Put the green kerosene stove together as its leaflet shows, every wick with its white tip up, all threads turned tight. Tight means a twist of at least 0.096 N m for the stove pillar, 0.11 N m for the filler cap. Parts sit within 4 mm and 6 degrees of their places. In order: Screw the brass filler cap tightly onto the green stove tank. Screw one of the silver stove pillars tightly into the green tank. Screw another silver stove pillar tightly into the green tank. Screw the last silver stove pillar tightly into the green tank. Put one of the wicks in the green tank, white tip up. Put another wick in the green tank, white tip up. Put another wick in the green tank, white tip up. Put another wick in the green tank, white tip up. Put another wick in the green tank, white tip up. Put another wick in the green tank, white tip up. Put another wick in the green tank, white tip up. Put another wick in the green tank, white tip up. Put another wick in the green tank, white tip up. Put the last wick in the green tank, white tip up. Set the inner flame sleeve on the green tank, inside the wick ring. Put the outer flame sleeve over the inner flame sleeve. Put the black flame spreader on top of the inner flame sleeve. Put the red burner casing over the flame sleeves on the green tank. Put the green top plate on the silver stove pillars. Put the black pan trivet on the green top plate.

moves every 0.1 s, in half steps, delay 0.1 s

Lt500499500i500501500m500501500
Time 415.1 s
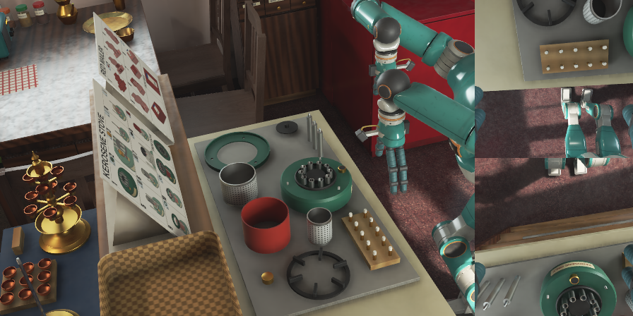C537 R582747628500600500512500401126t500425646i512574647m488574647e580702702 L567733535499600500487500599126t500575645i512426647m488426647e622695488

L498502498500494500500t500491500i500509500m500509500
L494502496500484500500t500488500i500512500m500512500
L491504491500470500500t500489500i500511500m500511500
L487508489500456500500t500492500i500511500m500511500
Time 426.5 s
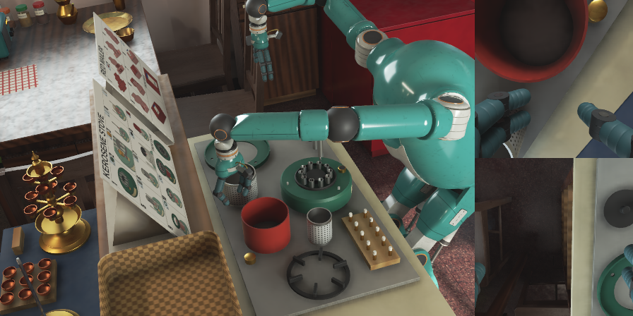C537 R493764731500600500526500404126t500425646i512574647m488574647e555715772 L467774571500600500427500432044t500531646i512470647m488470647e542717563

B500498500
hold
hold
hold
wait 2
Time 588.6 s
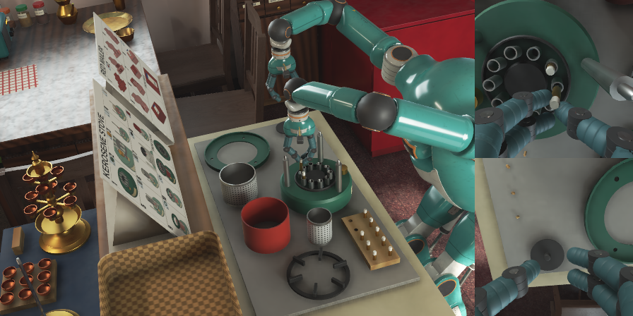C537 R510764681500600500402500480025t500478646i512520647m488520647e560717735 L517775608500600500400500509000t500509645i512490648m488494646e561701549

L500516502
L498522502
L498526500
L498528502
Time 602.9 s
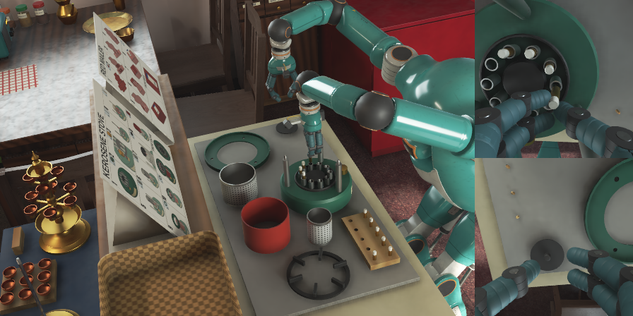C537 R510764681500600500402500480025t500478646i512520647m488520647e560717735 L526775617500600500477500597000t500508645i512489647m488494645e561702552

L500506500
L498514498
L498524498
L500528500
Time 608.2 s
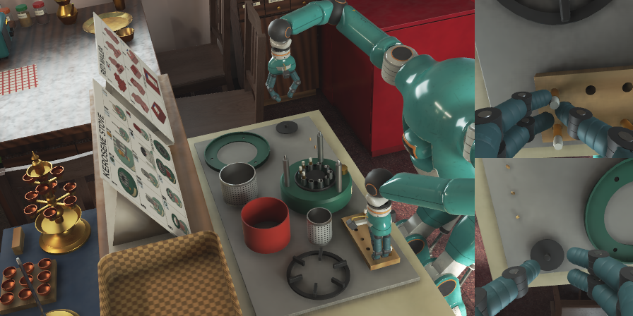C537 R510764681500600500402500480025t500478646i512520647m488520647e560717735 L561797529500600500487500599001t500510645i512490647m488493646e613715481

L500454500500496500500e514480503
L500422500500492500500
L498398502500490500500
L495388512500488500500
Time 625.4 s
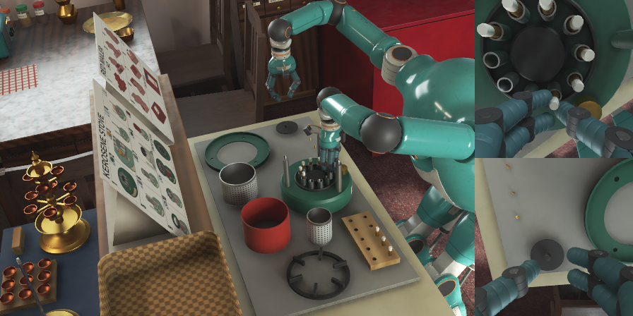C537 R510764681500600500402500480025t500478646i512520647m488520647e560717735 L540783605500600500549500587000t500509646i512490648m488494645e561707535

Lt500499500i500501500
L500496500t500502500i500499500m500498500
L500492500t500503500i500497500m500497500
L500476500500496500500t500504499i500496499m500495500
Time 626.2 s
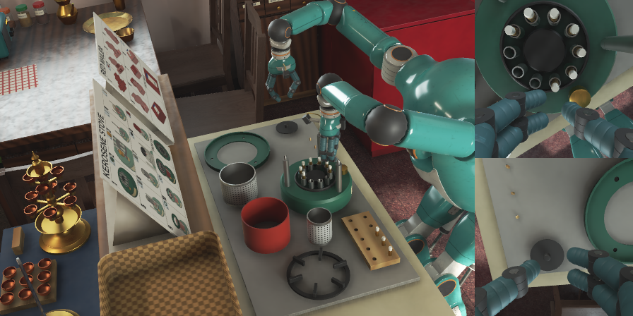C537 R510763681500600500402500480025t500478646i512520647m488520647e560717735 L541763603499600500537500593014t500516646i512485647m488487646e566698534

L535440432500474500500m500498501e549466436
L543488409500474500500e551488416
L548526399500478498500i500501500e553506406
L550544397500480498500
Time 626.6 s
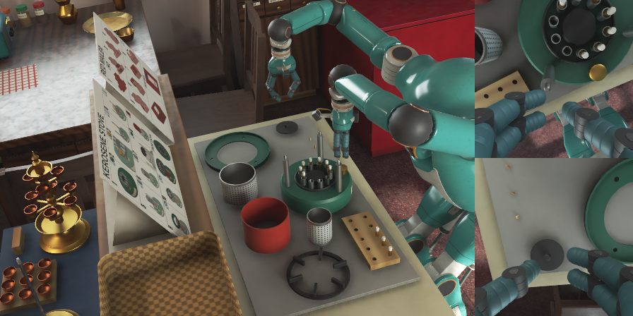C537 R510764681500600500402500480025t500478646i512520647m488520647e560717735 L549761586499600501521499598014t500516646i512485647m488485646e578694516

L552548398498482498500
L550546401498482500500
L549550403498480500500e574530419
L545564411500480500500e571534433
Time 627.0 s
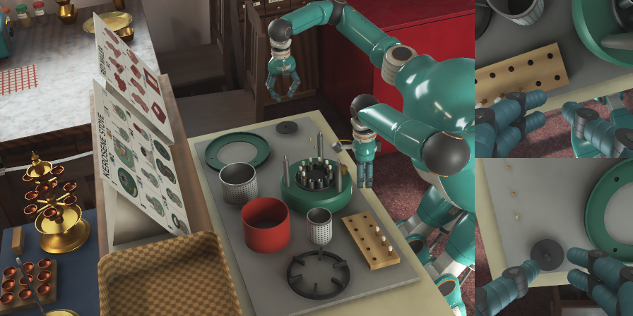C537 R510763681500600500402500480025t500478646i512520647m488520647e560717735 L560771563499600500507500600014t500516646i512485647m488485646e593701497

L538580425500480498500e556542446
L524592452498480498500e523544466
L512594475498482500500e495540486
L505576490500486500500e486530495
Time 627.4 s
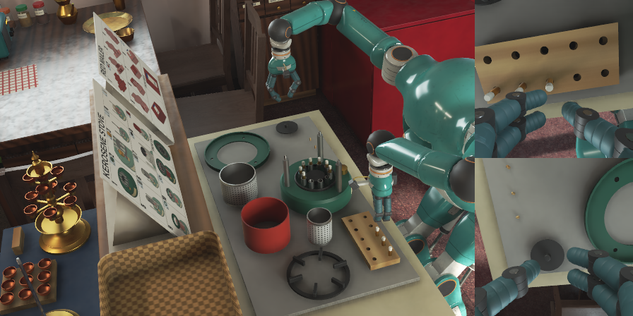C537 R510764681500600500402500480025t500478646i512520647m488520647e560717735 L566793551500600500490500600014t500516646i512485647m488485647e599710488

L502550498500492500500
L500524500
hold
L500500500
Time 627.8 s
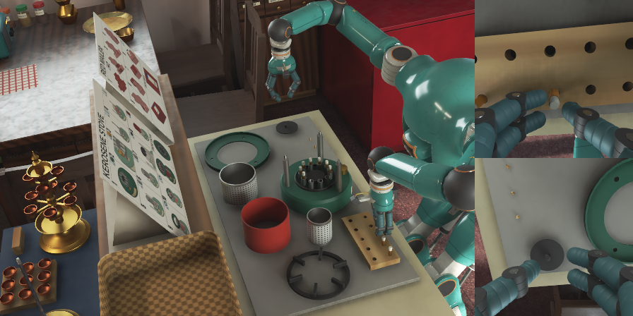C537 R510764681500600500402500480025t500478646i512520647m488520647e560717735 L566798551500600500488500599014t500516646i512485647m488485647e597713488

hold
Lt500496500i500504500m500504500
Lt500495500i500505500m500505500
Lt500495500i500505500m500505500
Lt500495500i500505500m500505500
L500500500500498500500t500495500i500505500m500505500
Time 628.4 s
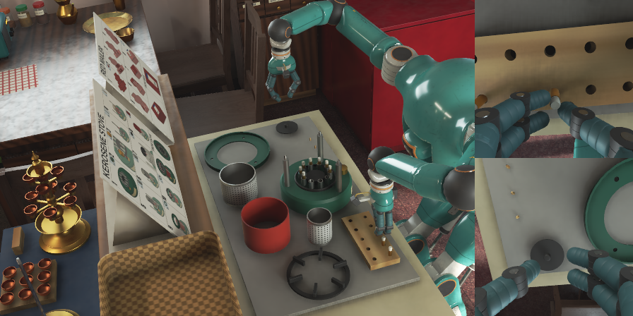C537 R510764681500600500402500480025t500478646i512520647m488520647e560717735 L566798551500600500488500599005t500511646i512489647m488490647e597713488

Lt500500499i500500499m500505500
Lt500497498i500503498m500501499
Lt500495498i500505498m500501499
L500496500500502500500
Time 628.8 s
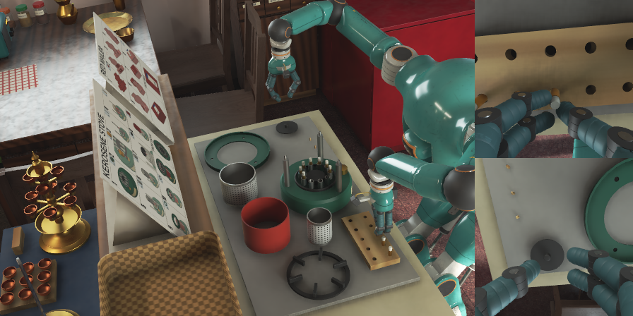C537 R510764681500600500402500480025t500478646i512520647m488520647e560717735 L566798551500600500487500599001t500510645i512490647m488494646e597713488

L500478500500508500500t500496499
L498454502500514500500t500497499
L493422510500522500500
L487400519500530500500e509456515
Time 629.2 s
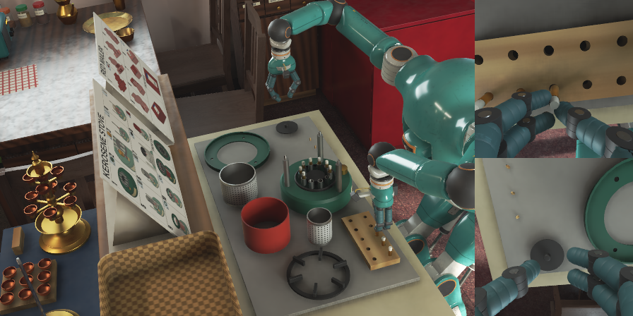C537 R510764681500600500402500480025t500478646i512520647m488520647e560717735 L566788552500600500498500600000t500509645i512490647m488494646e600709489

L473398540500536500500e484452529
L459406561500538500500e456454547
L450422574500536500500e439460562
L446430582500534500500e432466571
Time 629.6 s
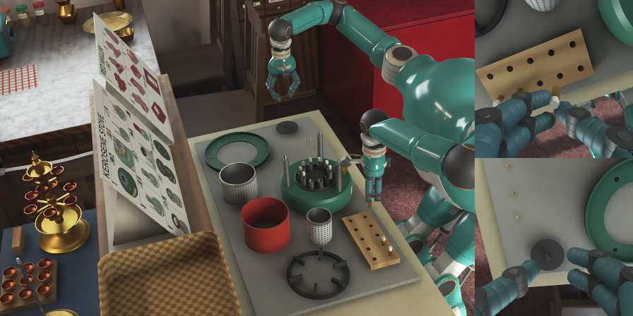C537 R510764681500600500402500480025t500478646i512520647m488520647e560717735 L558767564500600500525500597000t500509645i512490647m488494646e592699498

L443434586500534500500e434470577
L443436588500534500500e438474582
L443438588500534500500e443478586
L443446588502538500500e447486588
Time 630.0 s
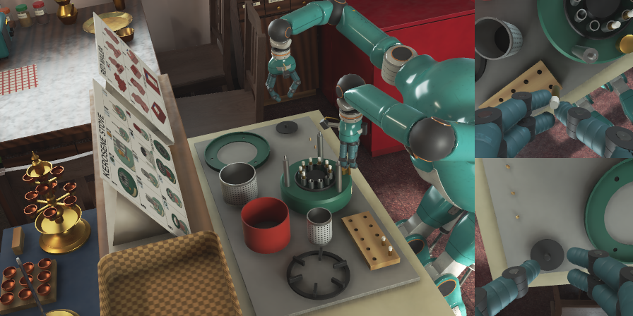C537 R510763681500600500402500480025t500478646i512520647m488520647e560717735 L547754581500600500547500588000t500509645i512490647m488494646e578693517

L448492580502546500500e448508576
L457542565500550502500
L473586538500546502500
L491606513502538500500
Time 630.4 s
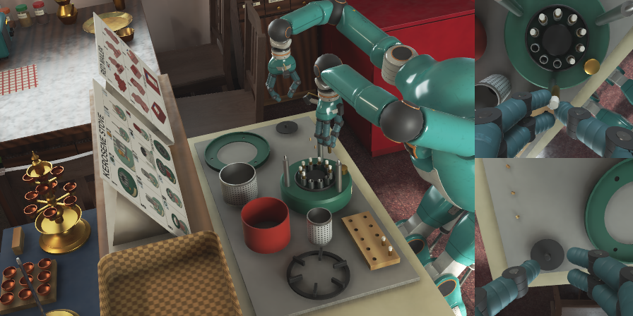C537 R510764681500600500402500480025t500478646i512520647m488520647e560717735 L537756597500600499574500567000t500509645i512490647m488494646e567699530

L500594500502528500500
L500566498502518502500e490526493
L502534500e496510498
L502510500500502500500
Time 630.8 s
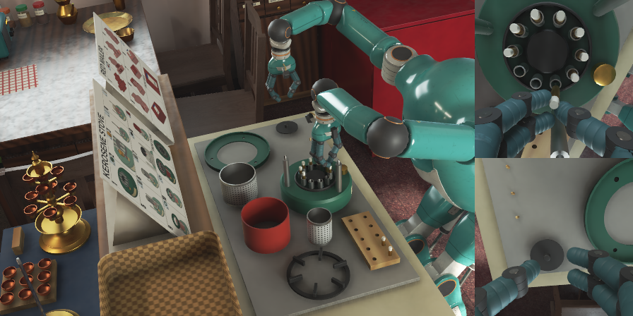C537 R510763681500600500402500480025t500478646i512520647m488520647e560717735 L536774598500600500586500552000t500509645i512490647m488494646e564706529

hold
hold
L500506498
L500514498
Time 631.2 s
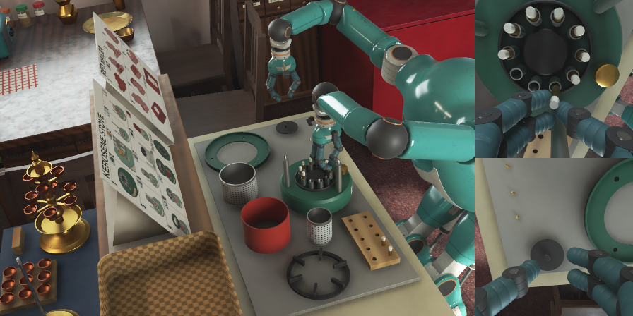C537 R510764681500600500402500480025t500478646i512520647m488520647e560717735 L536774598500600500586500552000t500509645i512490647m488494646e564707529

L498522498
L500528498
L504530500
L506526500
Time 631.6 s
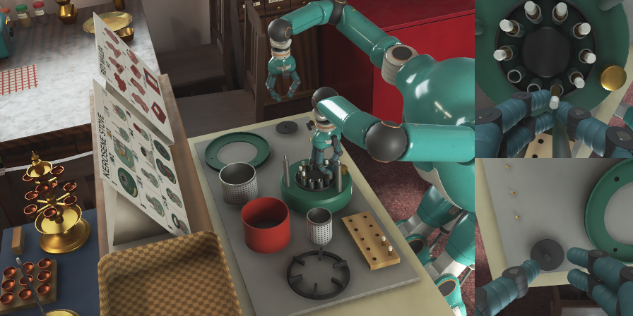C537 R510764681500600500402500480025t500478646i512520647m488520647e560717735 L536780597500600500586500552000t500509645i512490647m488494646e563710528

L504516500
hold
hold
hold
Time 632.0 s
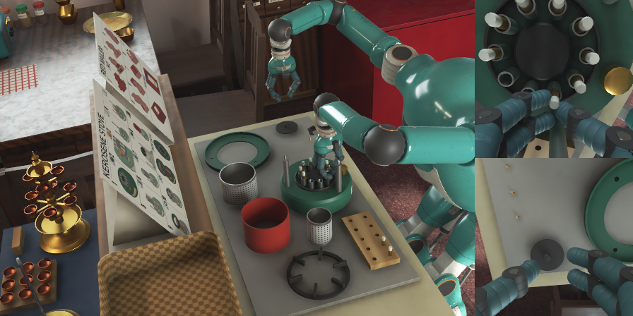C537 R510764681500600500402500480025t500478646i512520647m488520647e560717735 L537783597500600500586500552000t500509646i512490647m488494646e562710528

L500498500t500499500i500503499
Lt500499500i500501500
L500496500t500501500i500498500m500498500
L500494500t500503500i500497500m500497500
L500478500t500504499i500496499m500495500
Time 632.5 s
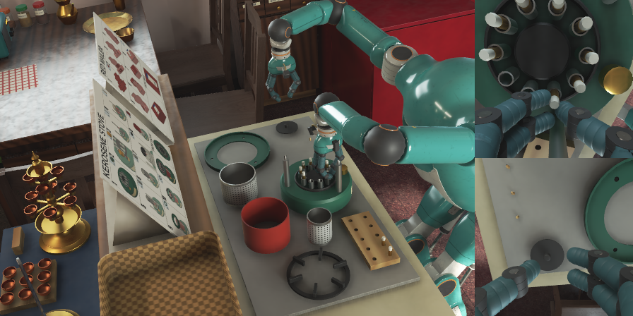C537 R510764681500600500402500480025t500478646i512520647m488520647e560717735 L537782597500600500586500552002t500510646i512488648m488493646e562710528

L500458500t500505499i500495499m500493500
L500426498t500504500i500497500e518460499
L502404494500496500500i500499500m500496501
L514404473500484500500
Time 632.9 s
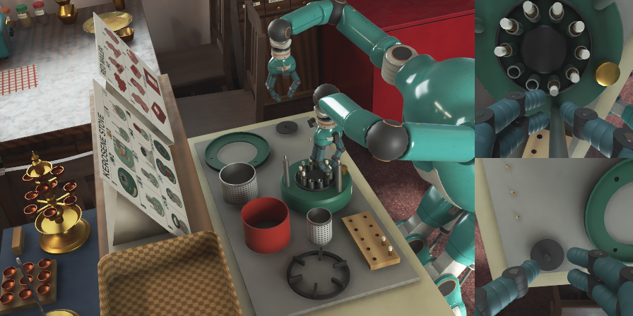C537 R510764681500600500402500480025t500478646i512520647m488520647e560717735 L537770597500600500585500552013t500515645i512484647m488487646e566703528

L528426448500470500500
L542470425498456500500i500501500
L551512412498448498500e560490418
L555534406500446498500e567500415
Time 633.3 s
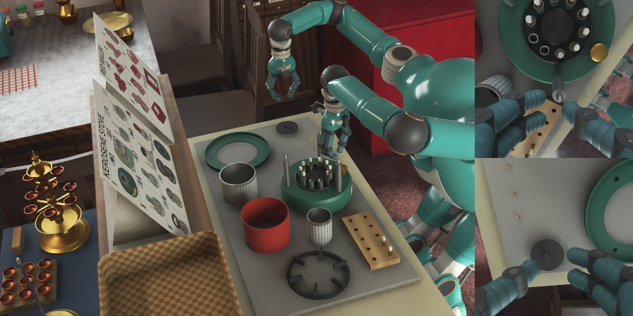C537 R510764681500600500402500480025t500478646i512520647m488520647e560717735 L544758584499600500569500573014t500516646i512485647m488485647e577697514

L555538408500446500500e568512417
L553540410498446500500e572516423
L551542408498444498500e578520428
L551542410500446498500e583526432
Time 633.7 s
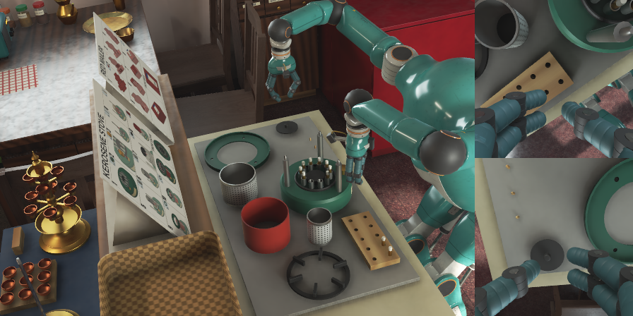C537 R510764681500600500402500480025t500478646i512520647m488520647e560717735 L556767564499600500533500594014t500516646i512485647m488485647e594701496

L551548412500448500500e587532438
L546564423498454500500
L537578439498464500500
L523588460498476500500
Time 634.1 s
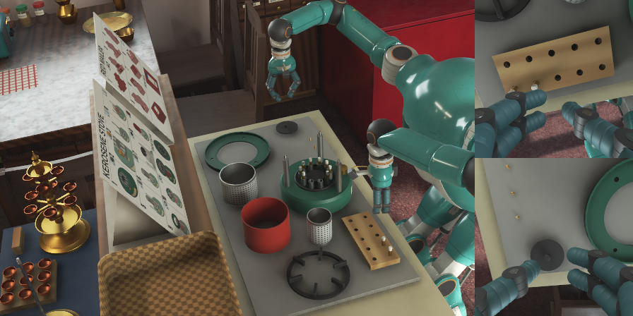C537 R510764681500600500402500480025t500478646i512520647m488520647e560717735 L567782544500600500493500600014t500516646i512485647m488485647e610709484

L511586481500488500500
L502568494500496500500
L500546498
L500522500
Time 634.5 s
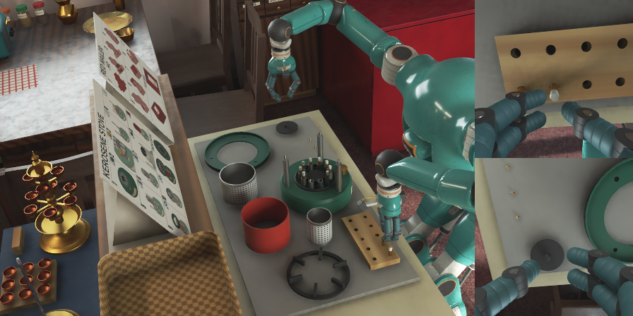C537 R510764681500600500402500480025t500478646i512520647m488520647e560717735 L569796541500600500488500599014t500516646i512485647m488485647e609715483

L500506500500500500500
hold
hold
Lt500495500i500506500m500505500
hold
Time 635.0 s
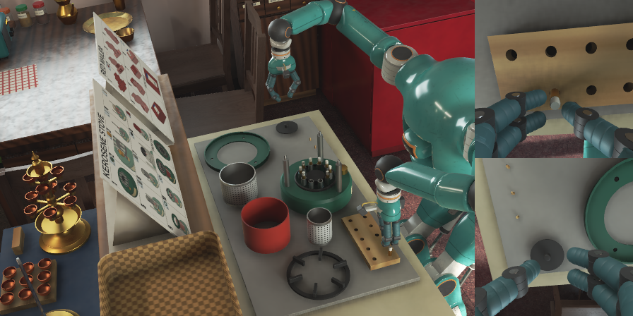C537 R510764681500600500402500480025t500478646i512520647m488520647e560717735 L569798541500600500488500599012t500515646i512486647m488486647e609715483

Lt500494500i500506500m500505500
Lt500494500i500506500m500505500
Lt500499500i500501500m500505500
Lt500498499i500503499m500501500
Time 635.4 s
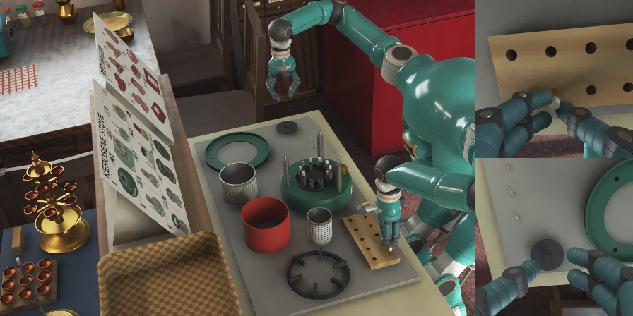C537 R510764681500600500402500480025t500478646i512520647m488520647e560717735 L569798541500600500488500599002t500510646i512490648m488492647e609715483

Lt500495497i500505497m500502498
hold
L500488500t500495498i500506498e502486506
L500468500m500501500e510482505
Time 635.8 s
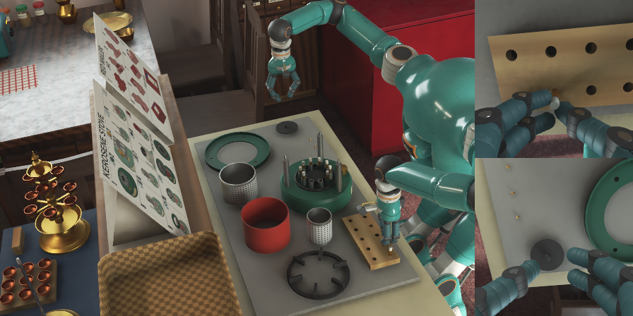C537 R510764681500600500402500480025t500478646i512520647m488520647e560717735 L569797541500600500488500599000t500509645i512490647m488495645e609714483

L496442506500498500500
L491416513
L478406528500496500500
L462414551
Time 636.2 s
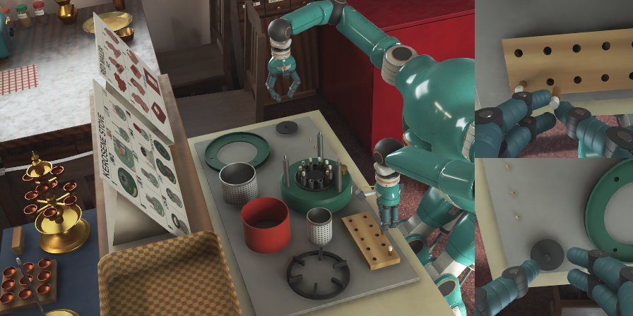C537 R510763681500600500402500480025t500478646i512520647m488520647e560717735 L566780545499600500486500599000t500509645i512490648m488495645e610709485

L451430570500496498500e426452553
L442446582e415454566
L437456589500498500500e414462574
L437460591500496502500e420470578
